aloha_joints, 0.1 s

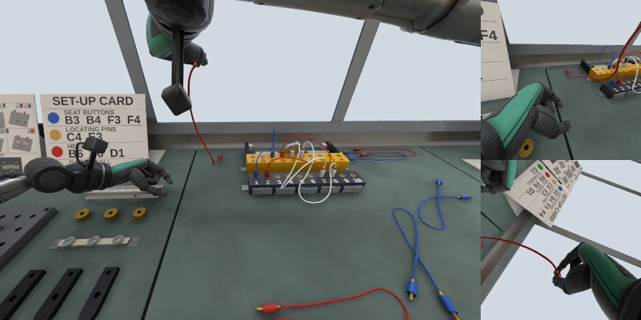R joints 133 18 -88 98 51 -68 -2, 589 68 395, 87 -34 -36, 36 93 -1, 4, tips 16 33 125, 16 59 126, 6 45 64, -10 42 57, -22 41 52. L joints 79 77 -73 115 90 -34 47, 544 184 95, 0 -67 -74, -100 1 0, 17, tips 15 -25 124, 15 -70 125, 6 -43 74, -10 -40 66, -21 -39 59. Torso joints 172. Base. Camera 190 -4 431, 82 -4 -58, -4 -100 1
[1.376, 1.344, -1.270, 2.000, 1.569, -0.585, 0.826, 0.18, 0.015, -0.025, 0.124, 0.015, -0.070, 0.125, 0.006, -0.043, 0.074, -0.010, -0.040, 0.066, -0.021, -0.039, 0.059, 2.314, 0.315, -1.533, 1.716, 0.894, -1.194, -0.034, 0.04, 0.016, 0.033, 0.125, 0.016, 0.059, 0.126, 0.006, 0.045, 0.064, -0.010, 0.042, 0.057, -0.022, 0.041, 0.052, 0.172, 0.000, 0.000, 0.000]

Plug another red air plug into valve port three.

[1.374, 1.344, -1.271, 1.999, 1.568, -0.583, 0.825, 0.18, 0.015, -0.025, 0.124, 0.015, -0.069, 0.125, 0.006, -0.044, 0.074, -0.010, -0.040, 0.066, -0.021, -0.040, 0.059, 2.360, 0.288, -1.486, 1.661, 0.948, -1.223, -0.099, 0.00, 0.016, 0.042, 0.122, 0.017, 0.050, 0.124, 0.006, 0.045, 0.064, -0.010, 0.042, 0.057, -0.021, 0.042, 0.052, 0.172, 0.000, 0.000, 0.000]
